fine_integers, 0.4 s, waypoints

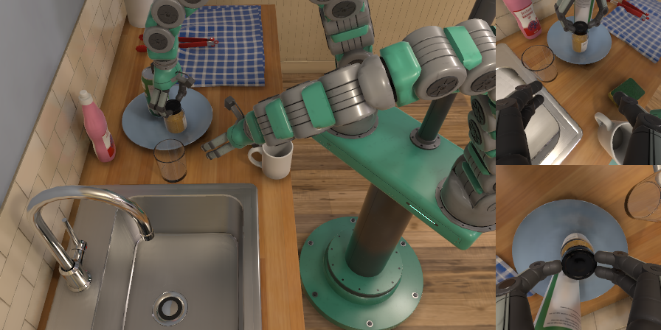R 507 -488 1004, 3 1 -100, 94 35 3, 42, tips 0 -30 131, 12 29 131, -12 30 131. L 501 -256 1067, 0 -67 -74, -100 -4 3, 106, tips 0 62 145, 12 -61 147, -12 -61 147. Camera 932 310 1847, -41 -47 -78, -75 66 0
50656,-48769,100360,17850,25616,431,4229,0,-3010,13073,1151,2894,13139,-1152,2964,13121,50068,-25599,106670,18329,-17477,6692,10571,0,6193,14517,1151,-6095,14668,-1151,-6081,14666

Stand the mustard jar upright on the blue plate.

50642,-48776,100326,17860,25623,413,5371,0,-3607,13297,1152,3654,13550,-1151,3724,13632,50082,-25612,106687,18323,-17479,6698,10615,0,6206,14502,1152,-6130,14662,-1151,-6115,14660
